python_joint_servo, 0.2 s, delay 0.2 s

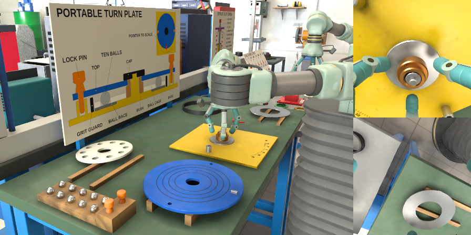R joints 109 69 -84 129 -116 130 97, 340 -321 171, 0 1 -100, -15 99 0, 142, tips 0 -82 147, 71 41 147, -71 41 147. L joints 87 57 -85 119 -127 114 30, 425 273 45, 0 -1 -100, 100 9 0, 61, tips 0 39 146, 33 -19 146, -33 -19 146. Torso joints 291. Base. Camera -100 1143 424, 61 -73 -31, -76 -65 1
right.servo_j([1.911, 1.206, -1.467, 2.253, -2.029, 2.273, 1.698])
right.gripper.move(0.142)
right.move_thumb(0.000, -0.082, 0.147)
right.move_index(0.071, 0.041, 0.147)
right.move_middle(-0.071, 0.041, 0.147)
left.servo_j([1.521, 0.992, -1.478, 2.079, -2.223, 1.981, 0.524])
left.gripper.move(0.061)
left.move_thumb(0.000, 0.039, 0.146)
left.move_index(0.033, -0.019, 0.146)
left.move_middle(-0.033, -0.019, 0.146)
torso.move(0.291)
base.move(0.000, 0.000, 0.000)

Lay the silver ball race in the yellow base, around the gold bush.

left.servo_j([1.665, 0.982, -1.458, 2.056, -2.158, 2.111, 0.455])
left.move_index(0.034, -0.019, 0.146)
